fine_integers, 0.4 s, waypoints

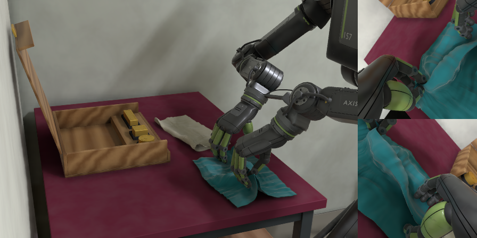R 409 -20 17, 1 0 -100, 96 28 1, 51, tips 15 15 124, 21 81 125, 4 82 125, -13 82 121, -27 82 110. L 440 152 47, 1 0 -100, -90 44 -1, 0, tips 19 -50 120, 31 -55 126, 5 -54 124, -12 -50 122, -28 -51 109. Base. Camera 832 965 546, -25 -89 -37, -96 26 1
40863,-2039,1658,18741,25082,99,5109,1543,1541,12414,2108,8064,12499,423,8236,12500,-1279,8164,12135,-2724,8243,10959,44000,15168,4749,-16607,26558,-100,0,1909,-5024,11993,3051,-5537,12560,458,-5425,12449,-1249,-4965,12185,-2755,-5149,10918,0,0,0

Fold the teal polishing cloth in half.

41328,-1974,1720,18738,25086,120,3941,1452,1988,12413,2108,7442,12499,426,7388,12503,-1278,7381,12137,-2728,7804,10958,44059,15118,4670,-16758,26498,-171,0,1976,-7130,10771,1947,-3689,11615,444,-4675,12089,-1249,-5113,12183,-2800,-5306,10916,-41,-34,-3
